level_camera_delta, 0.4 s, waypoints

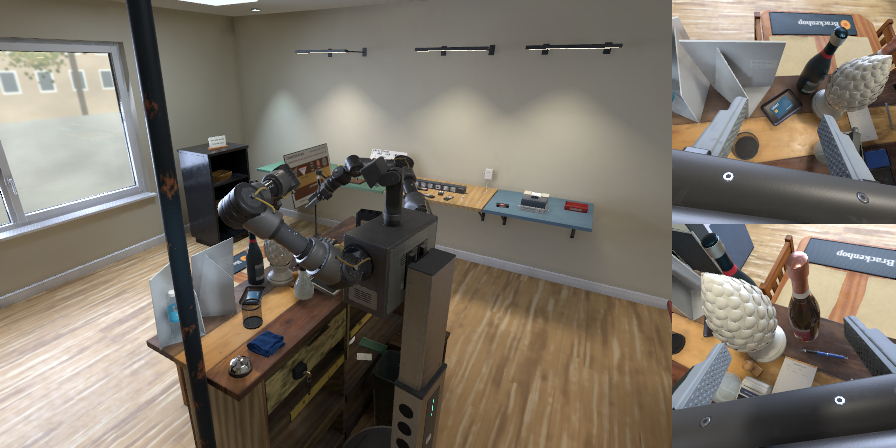R -130 631 1797, -76 66 0, 0 1 100, 110. L -301 541 1373, -46 70 55, 76 -1 65, 70. Base. Camera 1001, 0 38 92, 100 0 0

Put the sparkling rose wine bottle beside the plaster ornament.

R562449461500535492500 L500500500 B500500500
